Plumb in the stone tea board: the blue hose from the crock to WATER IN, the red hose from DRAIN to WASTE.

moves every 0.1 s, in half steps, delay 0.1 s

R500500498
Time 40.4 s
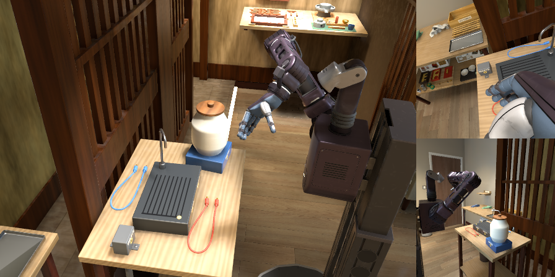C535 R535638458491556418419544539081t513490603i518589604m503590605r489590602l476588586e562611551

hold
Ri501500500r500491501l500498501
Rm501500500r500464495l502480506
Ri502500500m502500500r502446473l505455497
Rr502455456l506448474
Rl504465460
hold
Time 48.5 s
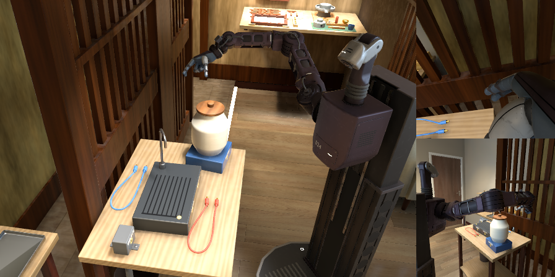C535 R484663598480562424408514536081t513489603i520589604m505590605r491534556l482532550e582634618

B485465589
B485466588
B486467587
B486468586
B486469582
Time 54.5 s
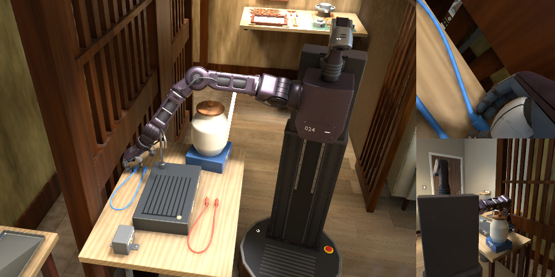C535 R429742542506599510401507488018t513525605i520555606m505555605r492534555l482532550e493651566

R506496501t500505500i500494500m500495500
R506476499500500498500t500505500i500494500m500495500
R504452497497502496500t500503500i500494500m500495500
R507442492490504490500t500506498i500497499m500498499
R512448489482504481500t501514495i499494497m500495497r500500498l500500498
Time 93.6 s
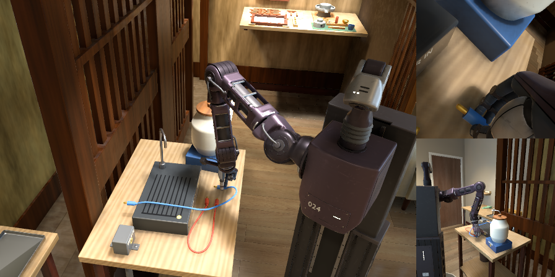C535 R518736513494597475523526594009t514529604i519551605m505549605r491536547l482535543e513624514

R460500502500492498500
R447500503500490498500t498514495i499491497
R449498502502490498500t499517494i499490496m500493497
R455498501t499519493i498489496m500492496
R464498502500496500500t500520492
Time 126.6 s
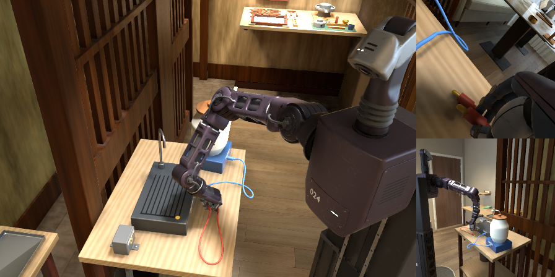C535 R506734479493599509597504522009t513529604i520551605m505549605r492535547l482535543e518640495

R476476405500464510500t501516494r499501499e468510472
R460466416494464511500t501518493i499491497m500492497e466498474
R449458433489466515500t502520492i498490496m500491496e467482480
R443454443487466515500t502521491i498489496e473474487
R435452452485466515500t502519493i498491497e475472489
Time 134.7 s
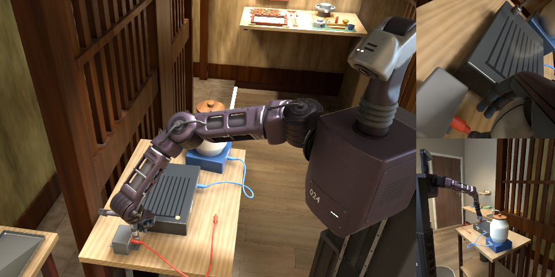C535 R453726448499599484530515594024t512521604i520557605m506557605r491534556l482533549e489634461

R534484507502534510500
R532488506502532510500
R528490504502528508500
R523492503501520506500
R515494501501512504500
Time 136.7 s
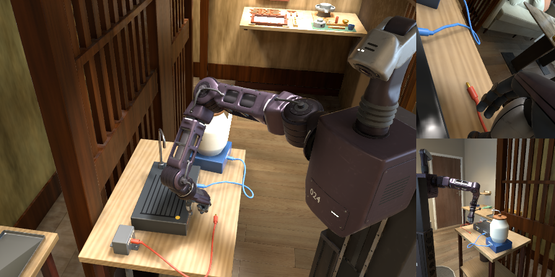C535 R499722467490600498592510539024t512521604i520557605m506557605r491534556l482533549e509627492

R556512525500540490500
R541514520498540490500
R532516516498536492500
R520516510498530492500
R511514506499522494500
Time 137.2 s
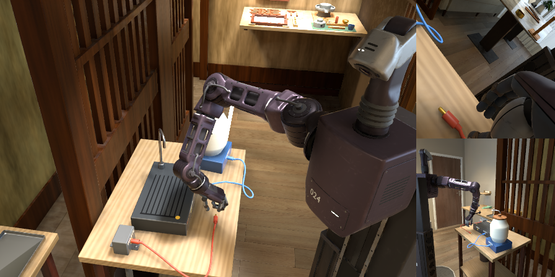C535 R510725473498600499600502506024t512521604i520557605m506557605r491534556l482533549e513627496

R504508501499512496500
hold
hold
hold
R500518502498500500500
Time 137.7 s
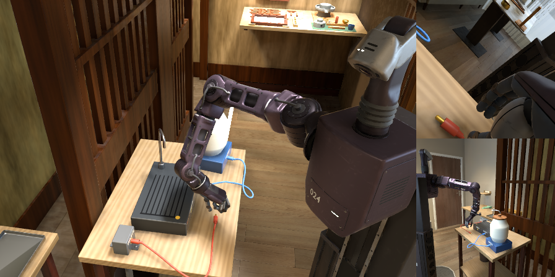C535 R511727474500600499600500498024t512521604i520557605m506557605r491534556l482533549e513627495

R501536504496502501500
R501550506
R501552504498502500500
R500544502
R502530500
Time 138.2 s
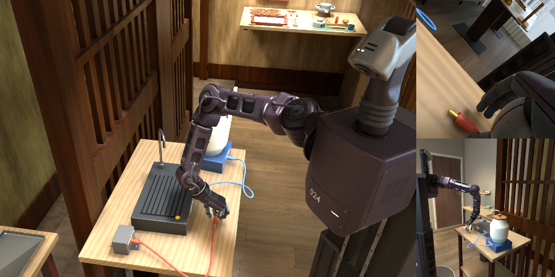C535 R511738475500600496600500497024t512521604i520557605m506557605r491534556l482533549e509634490

R502522500
R502518498
R500510498
hold
hold
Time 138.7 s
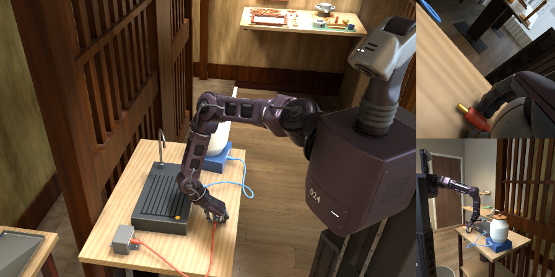C535 R511742475500600496600500497024t512521604i520557605m506557605r491534556l482533549e508637488

hold
Rt500504500i500496500m500496500
hold
Rt500504500m500496500
Rt500504500i500496500m500496500
Rt500504500i500496500m500496500
Rt500504500m500496500
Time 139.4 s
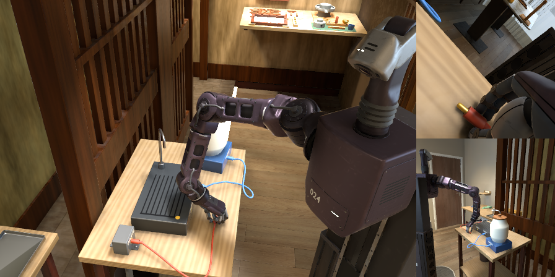C535 R511742475500600496600500497014t513526604i520553605m506552605r491534556l482533549e508637488

Rt500499500i500501500m500495500
Rt500504499i500499500m499499500
Rt501513496i499494498m499496498r500500498l500500499
Rt502521493i499490497m499493496l500500498
Rt501515495i499493498m500494497r500500497
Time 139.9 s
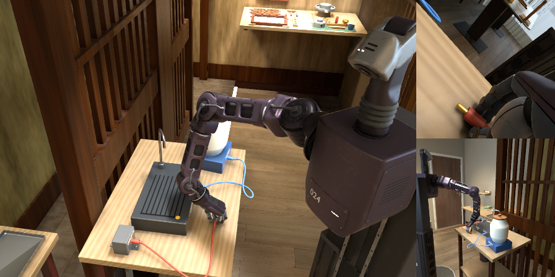C535 R511742475500600496600500497010t513528604i520551605m505550605r492534555l482533549e508637488

Ri499491497m500493497l501500498
R502490500500498500500t502514495r500500498l501500498
R502474500500492502500r500500498
R500466502501482504500t502515495i498491497r500500498l500500498
R503474504499472504500t502516494m499492496r500500498l500500498
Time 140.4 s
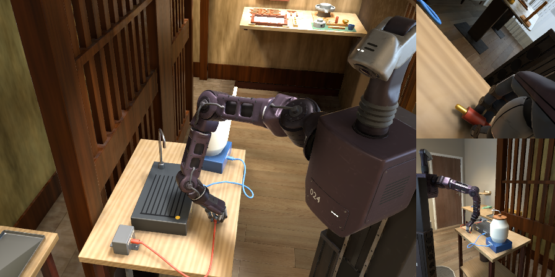C535 R511739475499600496600501500009t513529604i521551605m505549605r492534552l483533546e509634490

R503484504499464504500r500500498
R503490504499460506500t502517494r500500498l500501498
R501492504499460506500i498490497r500501498
R501494504499460506500t502517493i498490496
R501494504499460506500t502518493i498489496r500501499l500501499
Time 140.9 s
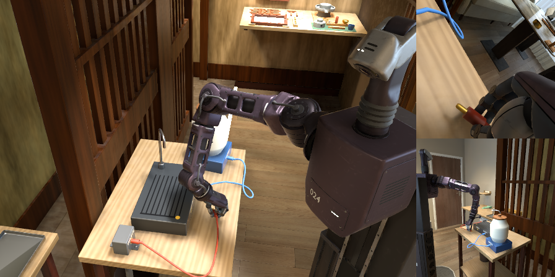C535 R511735476496600494595506532009t513529604i520551605m505549605r492534549l482534543e510631492

R503494504499460506500m500492496r500501499
R503496504499460506500
R500498502499460506500t502519493
R501500504499460506500t502519492m500491496r499501499
R503500504499462506500t502520492i498488496
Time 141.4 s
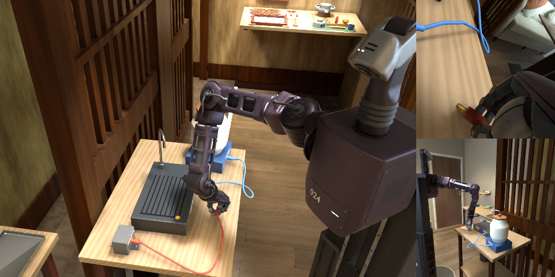C535 R511735478492599491575512565009t513529604i520551605m505549605r492536547l482535543e511631493

R503500504500462508500
R501500504500460508500
R501502504499460506500
R501504504499460506500e509506506
R500506502499460506500
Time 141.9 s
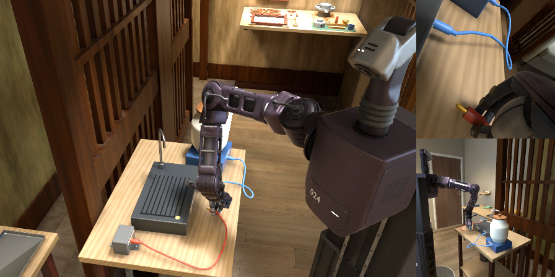C535 R511735479490599488551516584008t513529604i520551605m505549605r491536547l482535543e512631494

R503504504499462506500
R502504502499468506500
R502504502499476504500
R500502500498484502500
hold
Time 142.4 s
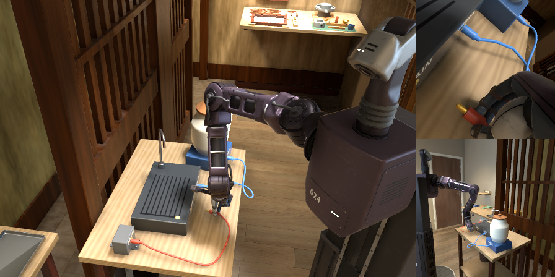C535 R511737480490598484525518595008t513529604i520551605m505549605r491536547l482535543e513632495

hold
hold
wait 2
R478500501502492500500
R456500503504484501500
R446500503502484502500
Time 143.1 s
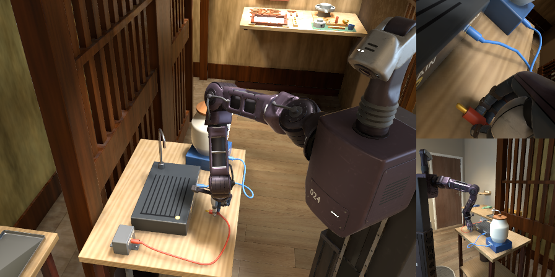C535 R509737480491598484520518596008t513529604i520551605m505549605r491536547l482535543e513632494

R452500504502488500500
R466500503
R478498501
R484498499
R488498501t501520492i498488495
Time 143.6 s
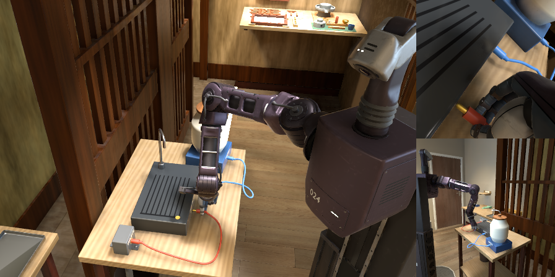C535 R499737481492598484514517598008t513529604i520551605m505549605r491536547l482535543e511632493

R492500500
hold
hold
hold
R497498496t504533482i497481491m499485492r500500501l500500501
R497498495t508545465i496472484m498477485
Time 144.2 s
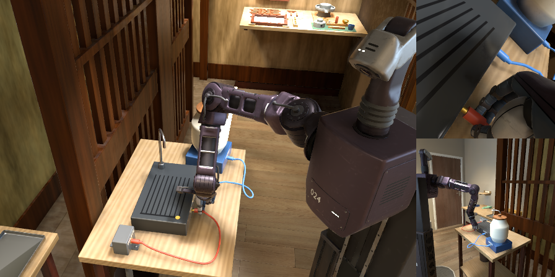C535 R498737481492598484514517598008t512529604i519551605m505549605r491536547l482535543e511632493

R489498494500500502500t509547461i494471482m498476483
R480498492t510548459i493472484m498474482r500500499
R474498491i494471483l500500499
R472498492498498502500i494470483
R468498492
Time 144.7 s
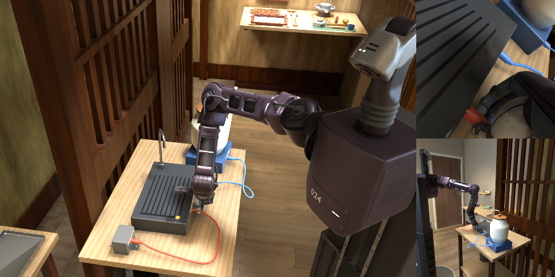C535 R497737481492598485514516598007t513531603i520551605m504548605r491536547l481535543e511632493

R466500493499498504500
R466500493
R476500493i494468482m499472481
R489498496
R502500500500500502500
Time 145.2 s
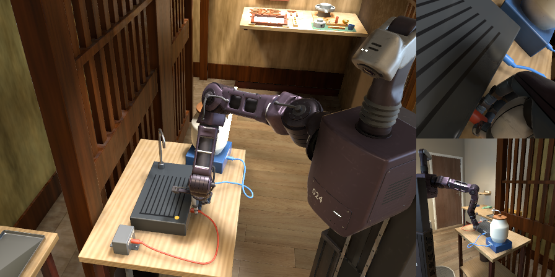C535 R494737481491598484514517598006t512531603i520551606m504548605r491536547l481535542e510632492

R504500501
Rt510548458
hold
hold
R504500497t508546465i494471484m498475483
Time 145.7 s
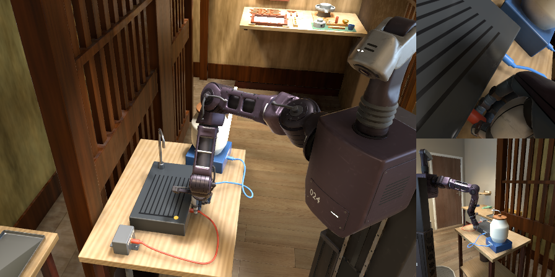C535 R495737481491598484513517598006t513530603i520551606m505548605r491536547l481535542e511632493

R508500498t507542472i495474487m499478486
Rt506540475i495476488m499479487
Rt505538478i495477490m498480489
Rt504537479i495478490m499481489
Rt504536480
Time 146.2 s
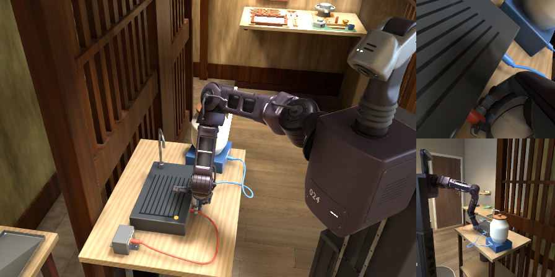C535 R495737481491598484513517598007t514530604i521551606m505548606r491536547l481535542e511632493

Rt504535481i494479491m498482490
R502498498
hold
Ri492480491
hold
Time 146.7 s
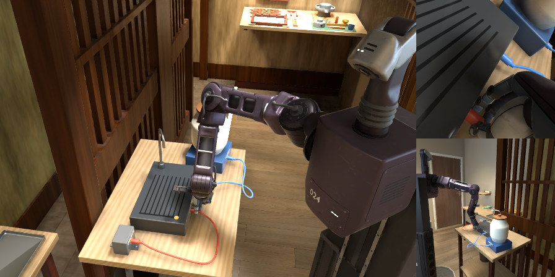C535 R495737482491598484514517598007t515529605i525550606m506547606r491536547l481535542e511632493

Rt503534482i493482492m498484490l500500501
Rt501519492i497492496m499495495r500499502l501499503
Rt499496499i499506499m500510499r500498505l501497504
Rt498484500i497514499m500518500r500498507l501498506
Rt498481500i499515499m500518500r500499506l500499503
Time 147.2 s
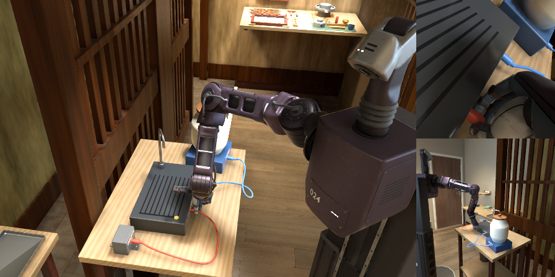C535 R495737481491598484514517598012t514528604i521554606m506552604r491534550l482533546e511632493

Ri499512499m500512500l500500502
Rt500494500i499504500m500503500l501500501
Rr500500501
R502492500t500501500l501500501
R507474503l500500501
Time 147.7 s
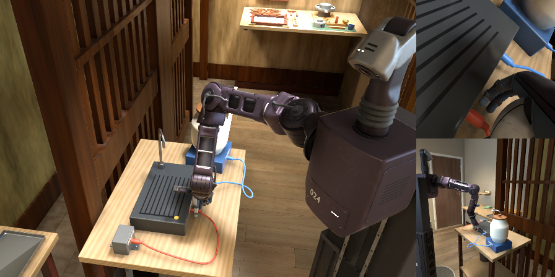C535 R495736481491598484514517598042t513512604i520566605m506566605r491534555l482533549e511632493

R513454503
R519440504
R529432502
R541430500
R550430494
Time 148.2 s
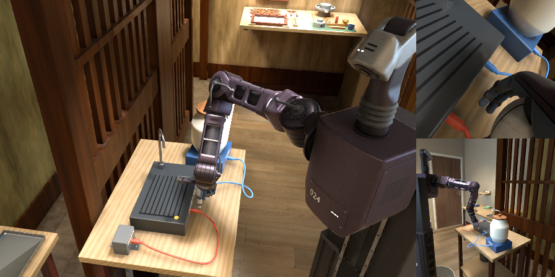C535 R500724483491598484514517598041t512513604i520566605m506566605r491534555l482533550e520622501

R556434492
R549442492
R540454494
R527470494500500498500
R513486495
